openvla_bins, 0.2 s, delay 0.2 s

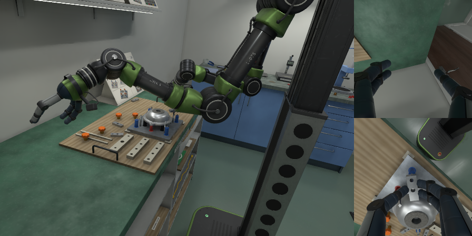R -11 -50 1185, -12 90 41, 45 42 -79, 16, tips 0 -17 145, 12 16 146, -12 17 146. L -363 0 650, -67 71 22, -28 2 -96, 89, tips 0 53 145, 12 -53 146, -12 -53 146. Base. Camera 560, 12 -90 -41

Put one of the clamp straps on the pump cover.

128 129 130 126 133 129 2 128 128 128 128 128 128 128 128 128 128 128 128 128 128 128 179 128 128 128 128 128 128 128 128 128 128 128 128
